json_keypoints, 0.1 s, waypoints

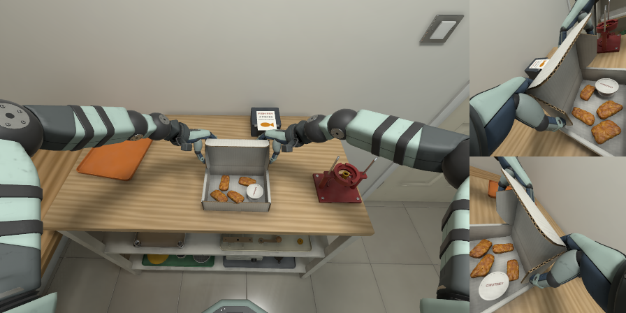R 576 -94 150, -17 32 -93, 85 53 2, 50, tips 11 7 104, 18 69 106, 4 69 105, -11 70 102. L 577 78 148, -20 -32 -93, -82 58 -2, 49, tips 11 -7 104, 17 -69 105, 3 -69 105, -10 -70 102. Base. Head 0 52. Camera 131 0 701, 62 0 -79, 0 -100 0
{"right": {"points": [596.4, -131.9, 261.8, 546.3, -111.9, 149.2, 605.4, -75.3, 150.8], "thumb": [11.1, 6.8, 104.5], "index": [17.7, 68.9, 105.6], "middle": [3.5, 68.9, 105.3], "ring": [-10.6, 69.8, 102.3]}, "left": {"points": [601.2, 116.1, 259.4, 548.9, 98.0, 147.4, 605.4, 58.1, 148.9], "thumb": [11.4, -7.5, 104.2], "index": [17.3, -69.0, 105.3], "middle": [3.1, -69.5, 105.2], "ring": [-10.4, -69.8, 102.5]}, "base": [0.0, 0.0, 0.000], "head": [0.001, 0.900]}

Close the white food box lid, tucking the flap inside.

{"right": {"points": [597.1, -126.7, 261.4, 548.9, -105.3, 148.7, 604.5, -71.1, 150.4], "thumb": [14.3, 11.3, 104.4], "index": [17.7, 69.4, 105.6], "ring": [-10.6, 69.6, 102.3]}, "left": {"points": [601.6, 111.2, 258.8, 550.4, 92.3, 146.9, 605.1, 53.8, 148.3], "thumb": [13.9, -10.0, 105.2], "middle": [3.1, -69.7, 104.9], "ring": [-10.4, -70.1, 102.4]}, "base": [0.1, -0.3, 0.001], "head": [0.008, 0.900]}
